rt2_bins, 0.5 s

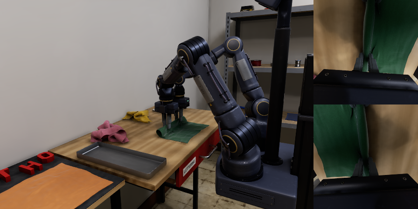R 446 -80 838, 0 0 -100, 100 0 0, 14. L 446 49 838, -1 0 -100, -100 1 1, 13. Base. Camera -106 1013 1219, 52 -82 -24, -85 -53 -3

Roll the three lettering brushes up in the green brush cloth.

0 121 128 129 129 89 128 228 121 128 128 127 88 128 230 128 128 128
